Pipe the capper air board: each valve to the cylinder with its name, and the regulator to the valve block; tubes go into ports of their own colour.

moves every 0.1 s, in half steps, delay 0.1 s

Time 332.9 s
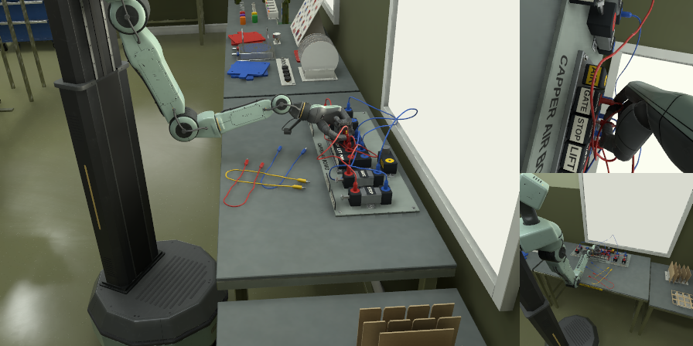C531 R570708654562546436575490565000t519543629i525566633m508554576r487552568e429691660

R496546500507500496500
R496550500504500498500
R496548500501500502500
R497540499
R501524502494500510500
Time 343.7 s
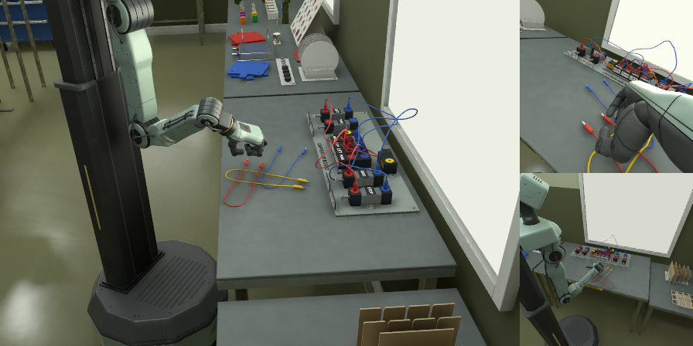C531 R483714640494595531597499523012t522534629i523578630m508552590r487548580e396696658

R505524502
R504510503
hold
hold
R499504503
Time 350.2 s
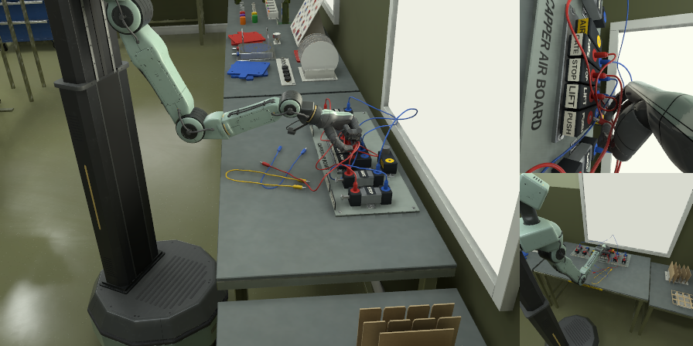C531 R572705628554563444576493565000t522542629i525566631m508554576r487552567e438688650

R504504498t501506498i501493497
R505502497
R505502497
R502504499
R499506503
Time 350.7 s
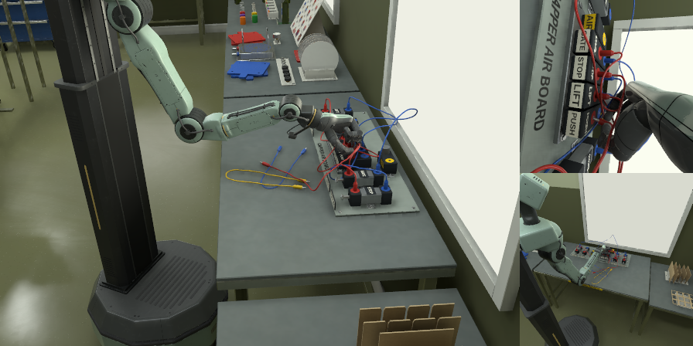C531 R573707628556560443575492565000t522542629i525566631m508554576r487552567e437689651

hold
R497504504
R496502505
R495502507t502507497i501493496
R494504510t502509496i501491495
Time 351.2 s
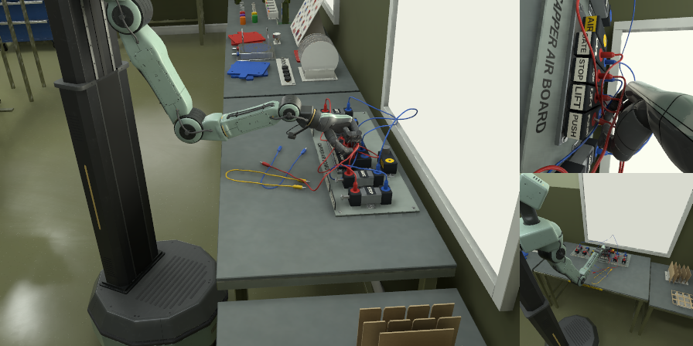C531 R572707629556560443575492565000t521542629i525566632m508554576r487552567e436689651

R494504510t502510496
Rt502511495i502489494
Rt502512494i502488493
Rt502513494
hold
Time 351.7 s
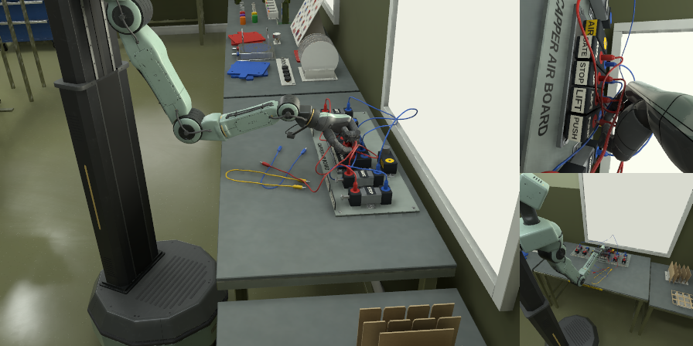C531 R572707630556560443576492565000t521542629i524566632m508554576r487552567e435689652

Ri503487492
hold
hold
hold
hold
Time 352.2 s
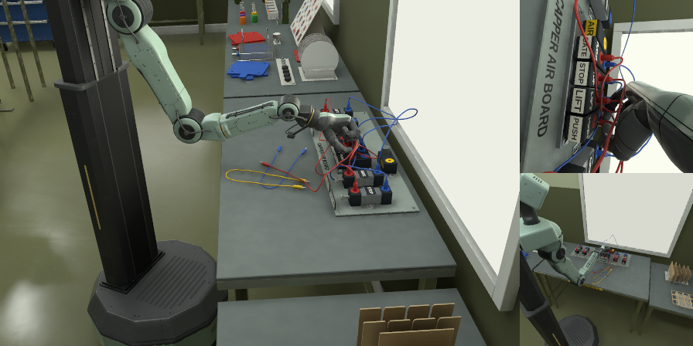C531 R572707630556560443576492565000t521543629i528566632m508554576r487552567e435689652

hold
hold
hold
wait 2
R496504505489500492500t504515492i500484490r500499500
R493506508483500484500t505523486i502477483m500499501r500499501
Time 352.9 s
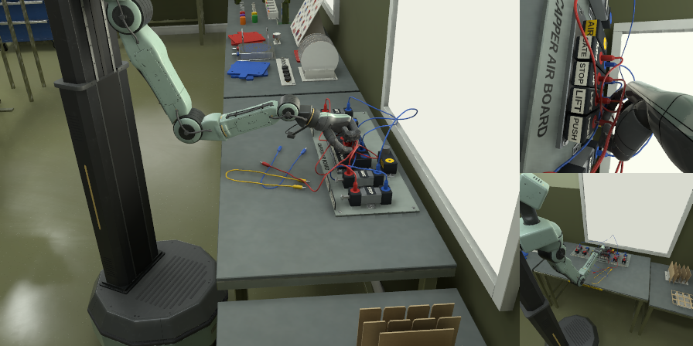C531 R572707630556560443576492565000t520543629i528566632m508554576r487552567e435689652

R493510508486500487500t506528482i504472478
R497516504496500493500t506529482
R499520503501500497500r500500499
R498522501502500499500m500501499
R498522501
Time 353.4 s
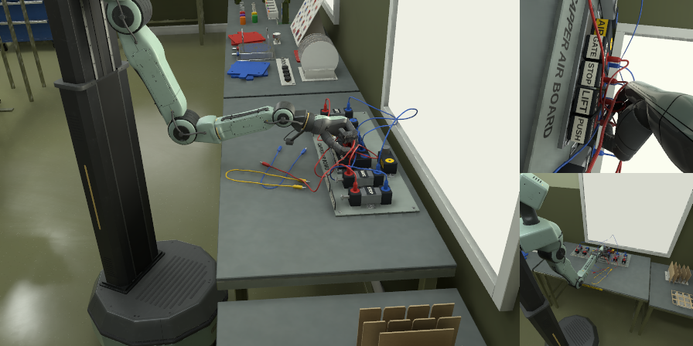C531 R571708631561550438575489565000t519543629i525566633m508553577r487551568e430691653

hold
hold
hold
hold
R498526501502500499500
R497536499504500498500
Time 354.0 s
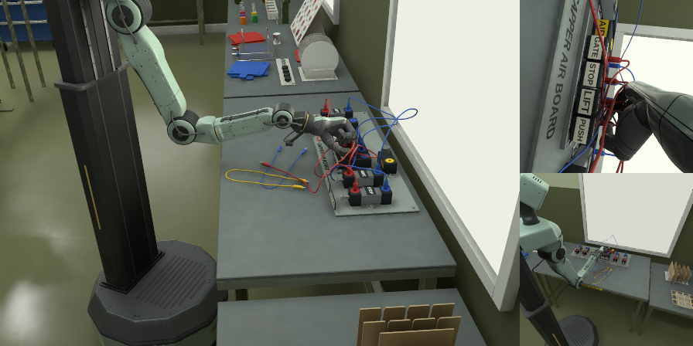C531 R571708631561550439575488565000t519543629i524567633m508554576r487551567e430691653

R497544499504500498500
R497552499504500498500
R497546499
R498540501498500505500
R501524502494500510500
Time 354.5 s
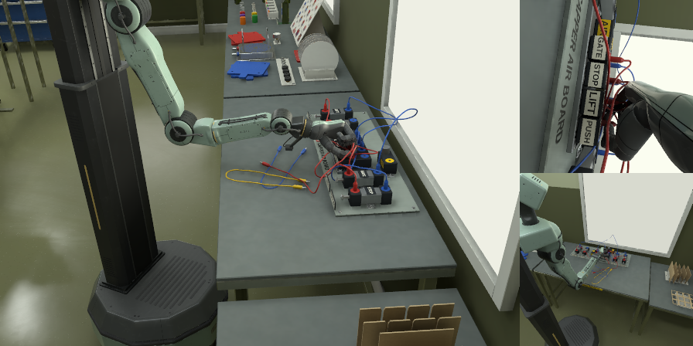C531 R571711631564549441574482565000t517544628i524567633m508554575r487551567e428692653

R502510504491500513500
R502506504
Rt509528482i507471477
hold
hold
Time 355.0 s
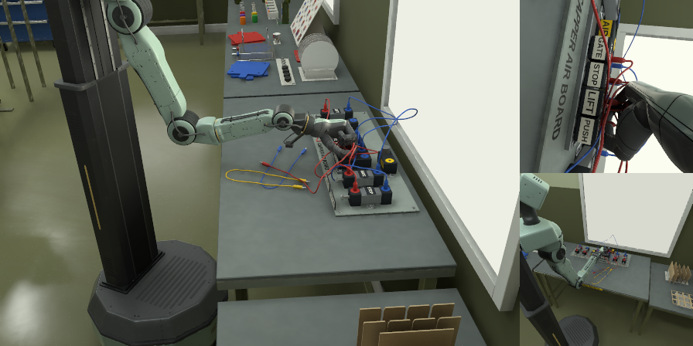C531 R571710631561551439575488565000t518544629i524567633m508554575r487551567e430691653

R501502502
R502498504
R500496504t507521487i505479483m500499503r500499503
Rt505505496i501496493m500498509r500497507
R499498503t504494499i499509497m500499508r500499509
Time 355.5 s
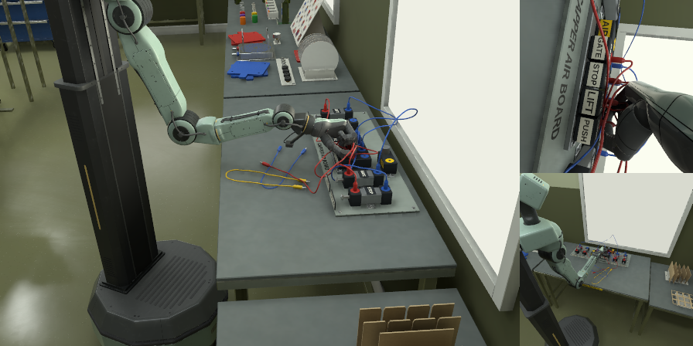C531 R571710631561551439575489565000t519543629i524567632m508553579r487550570e430691653

Rt504492500i499511498m500500510r500500508
Rt502492501i499511500m500500508r500500506
Rt500496500i499507500m500500506
Rt499500500i499504500m500501504
R499498503499500498500
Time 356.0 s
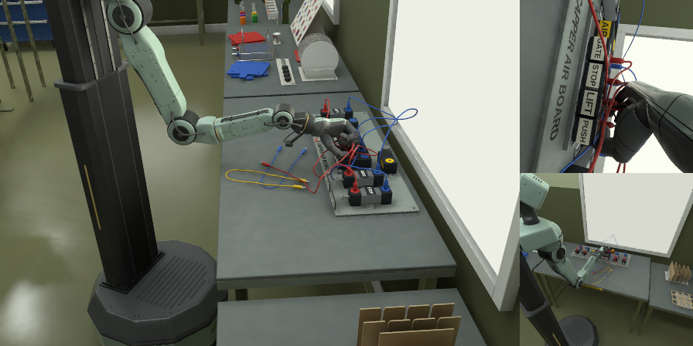C531 R571710631561551439575489565011t522535628i523579630m508552591r487549580e430691653

R489478510496500488500
R480454517497500477500i500499500
R466426513504498473500i500498501
R451410500513496478500i500497500m500500499
R434416489521492489500i500497500m500499498
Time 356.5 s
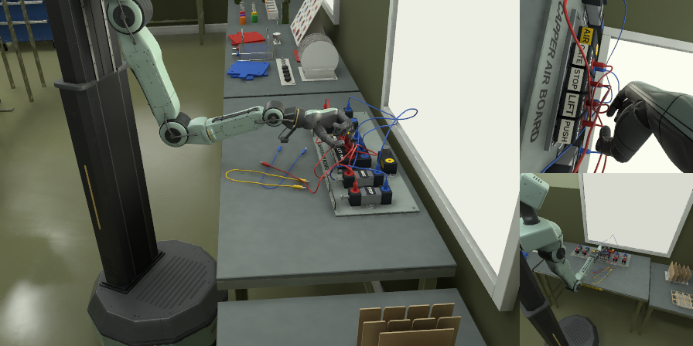C531 R565697634569542440571476566011t522536629i523579631m508553592r487549580e422693654

R417434486528488502500
R403464491532486515500i500499500
R397492496536484527500m500500499
R403512500536482535500
R414526499534484541500
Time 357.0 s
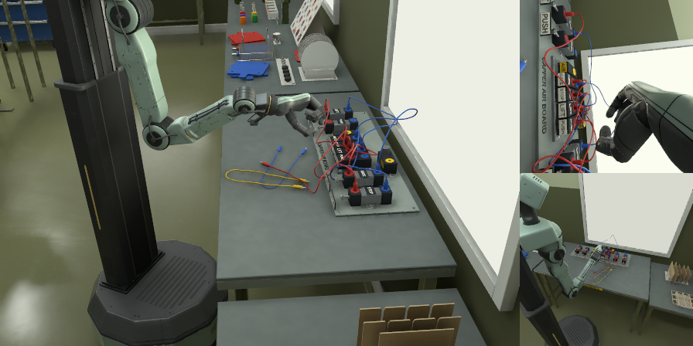C531 R540687633569563464567464565009t522536629i523577631m508552590r487549580e409696653

R424536496533486548500
R429540498534486552500
R432544499534488554500
R433550496534488559500
R434554498535490563500
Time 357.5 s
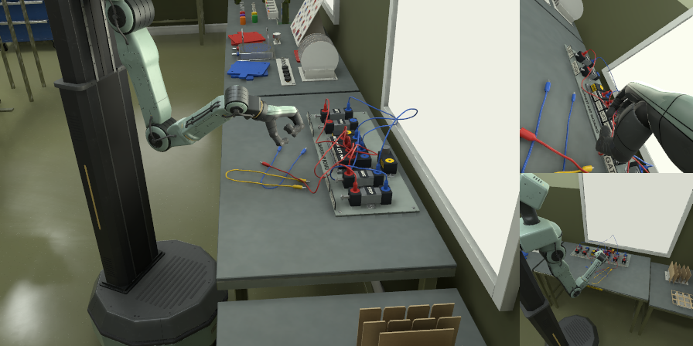C531 R516700634530595500573477565009t522536629i523577631m508552590r487549580e415694647

R436558499535494563500
R450560503530496559500
R472558507520496548500
R491548509513498534500
R500532509506500521500
